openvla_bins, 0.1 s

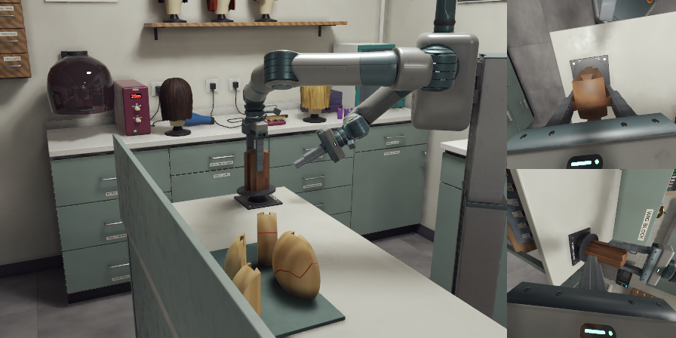R 163 -18 1820, -85 52 3, -50 -81 -31, 0. L 5 -12 1807, 1 96 28, 40 26 -88, 68. Base. Camera 635, -1 -96 -28

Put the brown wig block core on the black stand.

128 128 128 128 128 128 0 128 128 128 128 128 128 175 128 128 128
